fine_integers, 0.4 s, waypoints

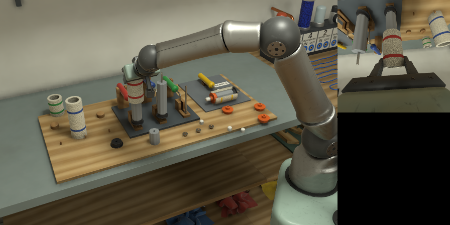R 665 -37 234, 54 -54 -65, 71 70 0, 55. Base. Camera 144 995 825, 30 -79 -54, -94 -35 -1
66454,-3686,23357,8867,21309,-4129,5481,0,0,0

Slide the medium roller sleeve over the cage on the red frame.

66459,-3654,20423,8872,21302,-4117,5006,0,-2,-2
